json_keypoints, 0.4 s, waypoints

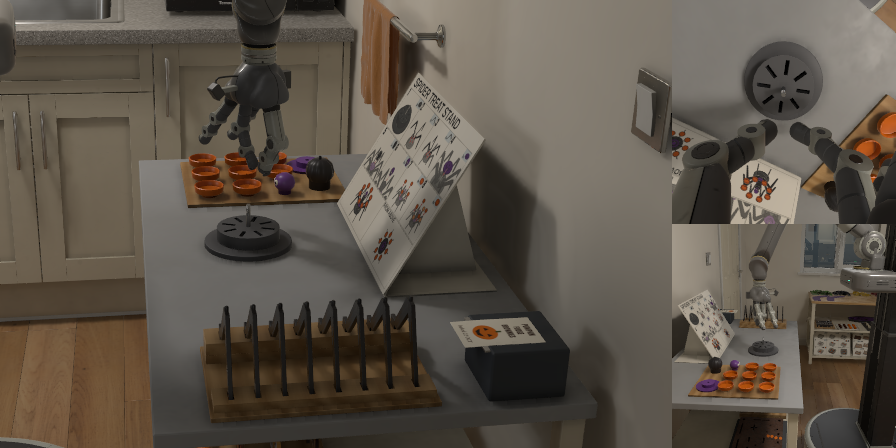R 561 -8 157, 0 0 -100, -40 91 0, 13, tips 0 -20 176, 30 125 157, 0 17 178, -30 123 158. Base. Camera 191 -1837 781, 25 89 -37, 97 -26 3
{"arm": {"points": [561.2, -7.9, 276.5, 567.6, -22.8, 156.5, 554.3, 7.4, 156.6], "thumb": [0.0, -19.7, 175.6], "index": [30.3, 124.7, 156.9], "middle": [0.0, 16.7, 177.7], "ring": [-30.3, 123.1, 158.5]}, "base": [0.0, 0.0, 0.000]}

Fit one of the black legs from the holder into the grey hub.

{"arm": {"points": [560.4, -5.6, 277.2, 567.0, -20.5, 157.2, 553.6, 9.6, 157.2], "index": [30.3, 124.9, 157.4], "middle": [0.0, 16.8, 177.6], "ring": [-30.3, 125.1, 156.5]}, "base": [27.4, -0.7, -0.056]}
